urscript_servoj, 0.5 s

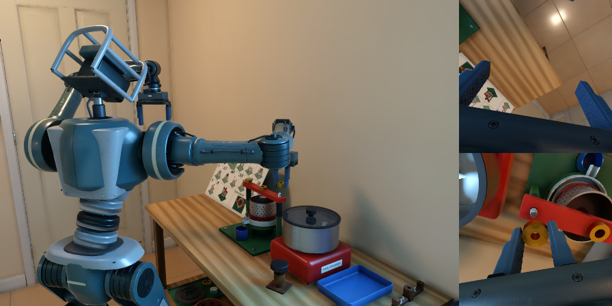R joints 66 93 -61 100 93 -95 20, 351 -522 246, -1 1 -100, 22 97 0, 30. L joints 129 12 -89 89 -52 99 -99, 352 -15 462, 0 0 -100, 0 100 0, 110. Torso joints 425. Base. Camera -901 -686 640, 94 27 -22, 27 -96 -2
servoj([1.1574, 1.6301, -1.0704, 1.7453, 1.6158, -1.6585, 0.3488]) # right
rq_move(184) # right
servoj([2.2474, 0.2085, -1.5522, 1.5591, -0.9046, 1.7229, -1.7320]) # left
rq_move(0) # left
set_torso([0.425])
set_base([0.000, 0.000, 0.0000])

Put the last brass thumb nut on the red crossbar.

servoj([1.1279, 1.6755, -1.1035, 1.7981, 1.6264, -1.5922, 0.3604]) # right
rq_move(255) # right
servoj([2.2468, 0.2083, -1.5527, 1.5581, -0.9050, 1.7230, -1.7329]) # left
